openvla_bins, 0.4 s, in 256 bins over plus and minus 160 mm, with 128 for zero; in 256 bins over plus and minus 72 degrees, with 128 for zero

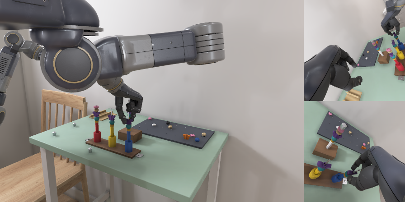R -82 63 768, 2 97 26, 72 -20 67, 7, tips 15 31 124, 16 63 126, 7 44 66, -10 41 59, -22 41 53. L -344 -97 907, 41 87 28, -91 42 3, 14, tips 15 -27 125, 15 -68 126, 6 -44 74, -10 -40 66, -22 -39 60. Base. Camera 391, 2 -97 -26

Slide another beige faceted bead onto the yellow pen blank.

129 91 118 128 128 128 17 128 128 128 128 128 128 128 128 131 128 128 131 128 128 129 128 128 128 128 128 128 37 128 128 128 128 128 128 128 128 128 128 128 128 128 128 128 128 128 128
